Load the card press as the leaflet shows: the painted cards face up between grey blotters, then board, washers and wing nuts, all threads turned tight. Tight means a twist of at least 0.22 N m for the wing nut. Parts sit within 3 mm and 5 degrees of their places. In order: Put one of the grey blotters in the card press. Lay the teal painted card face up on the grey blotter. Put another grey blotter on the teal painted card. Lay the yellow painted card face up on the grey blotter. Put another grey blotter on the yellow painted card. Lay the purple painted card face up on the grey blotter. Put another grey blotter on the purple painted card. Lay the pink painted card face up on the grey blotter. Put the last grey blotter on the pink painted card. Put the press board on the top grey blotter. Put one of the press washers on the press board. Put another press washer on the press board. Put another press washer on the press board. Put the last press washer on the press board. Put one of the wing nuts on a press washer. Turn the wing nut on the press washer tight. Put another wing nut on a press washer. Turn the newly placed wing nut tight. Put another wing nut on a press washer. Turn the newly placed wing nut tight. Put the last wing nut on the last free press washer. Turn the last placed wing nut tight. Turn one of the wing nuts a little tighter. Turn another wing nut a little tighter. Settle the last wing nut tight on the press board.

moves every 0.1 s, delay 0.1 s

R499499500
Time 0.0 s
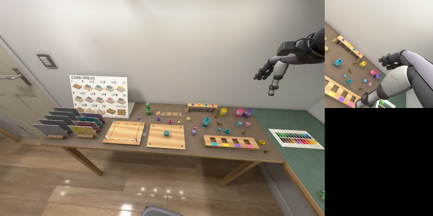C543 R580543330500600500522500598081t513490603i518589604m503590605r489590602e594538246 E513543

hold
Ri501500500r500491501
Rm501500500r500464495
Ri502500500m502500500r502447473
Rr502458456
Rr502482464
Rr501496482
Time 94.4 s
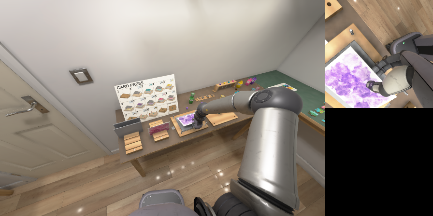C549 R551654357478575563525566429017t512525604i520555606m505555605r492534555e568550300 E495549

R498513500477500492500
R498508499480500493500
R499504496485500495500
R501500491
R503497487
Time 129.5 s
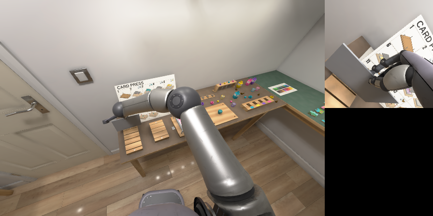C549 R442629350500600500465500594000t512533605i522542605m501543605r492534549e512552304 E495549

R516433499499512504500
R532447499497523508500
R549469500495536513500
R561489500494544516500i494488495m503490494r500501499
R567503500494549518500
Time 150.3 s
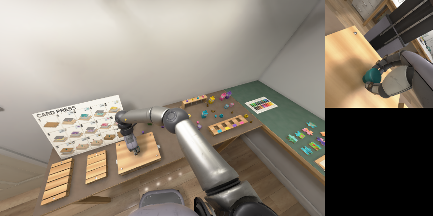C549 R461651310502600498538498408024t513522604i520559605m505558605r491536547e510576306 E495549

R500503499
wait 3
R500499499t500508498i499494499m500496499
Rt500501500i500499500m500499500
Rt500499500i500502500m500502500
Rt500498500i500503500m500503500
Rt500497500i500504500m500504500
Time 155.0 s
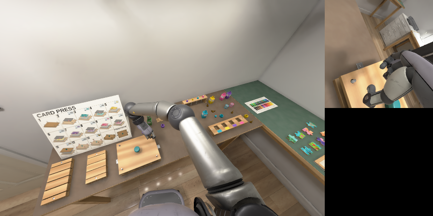C549 R480648331500600499577499437025t513513591i513565591m505536562r492534555e514574308 E495549

R555509560501458500500t500500501i500499501m500500501r500500501
R554509560501457501500t500501500i500498500
R555510561501457501500t501505499i501495499m500500498r500500498
R554510561501457500500t501500500i500501501m500500501r500500501
R554510561501458500500t500499500m500500501r500500501
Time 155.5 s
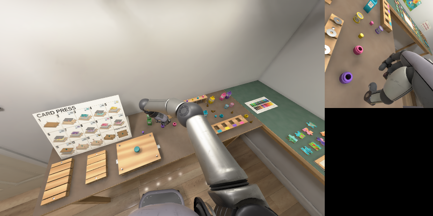C549 R500652355500600499599500488017t514518590i514559591m505536562r492534555e523573310 E495549

R554510560501458500500
R552510558501459500500
R549509554501462500500
R539510543501469500500
R526513529501479500500
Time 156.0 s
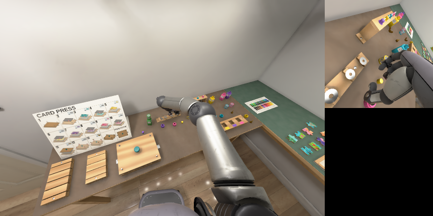C549 R521656378500600499591500541019t514517590i514562592m505536562r492534556e534575311 E495549

R513513516501488501500
R505509507
hold
R500501500501499500500
hold
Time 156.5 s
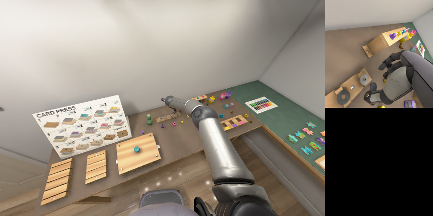C549 R528660386500600500582500558019t514517590i514562592m505536562r492534556e536580311 E495549

hold
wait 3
R498499498
hold
R498498499
hold
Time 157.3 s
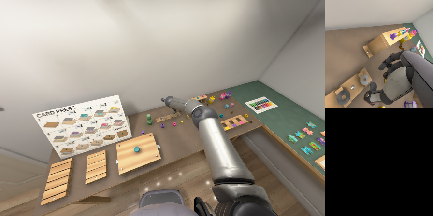C549 R528661386500600501582500558019t514517590i514562592m505536562r492534556e537580311 E495549

hold
R499499499
hold
R499500499
R500506498
R501513498
R501518498
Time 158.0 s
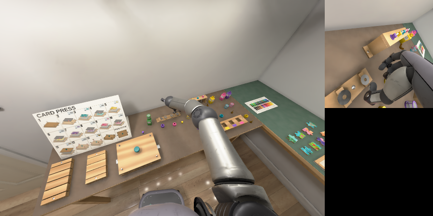C549 R527661386500600501582500558019t514517590i514562592m505536562r492534556e536580311 E495549

R501519499
R500518499
R500515499500500500500
R499510498
hold
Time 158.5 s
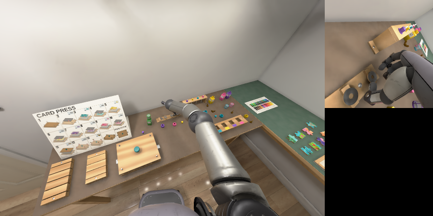C549 R528668386500600500582500558019t514517590i514562592m505536562r492534556e534587310 E495549

hold
Rt500504500i500495499
hold
Rt501504500i501495500
Rt501503500i501495500
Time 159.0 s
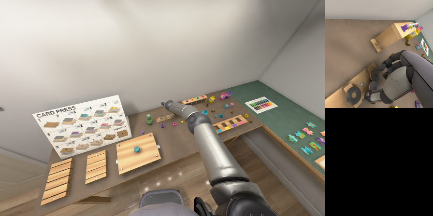C549 R528669386500600500582500558015t514520590i514558591m505536562r492534556e533588310 E495549

Ri500495500
Rt500502500i500495500
Rt500503500i500495500
Rt500503500i501495500
Rt500501499i500499499r500500499
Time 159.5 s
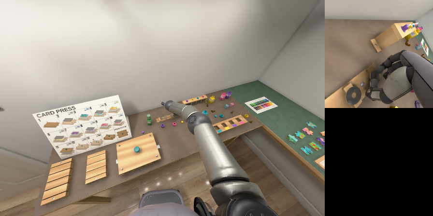C549 R528669386500600500582500558009t514523591i515552592m506536562r492534556e533588310 E495549

Rt500503498i501497497m500500498r500500498
Rm500500497r500500497
Rt500504498i501495498
Rm500500497r500500498
Rt500503499r500500498
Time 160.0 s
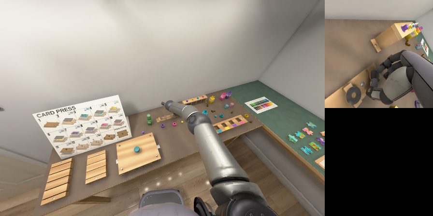C549 R528669386500600500582500558008t515524590i515552591m506537560r492534553e533588310 E495549

Rm500500497r500500498
hold
Rm500500497r500500498
hold
R500497500
R500492500m500501499r500501499
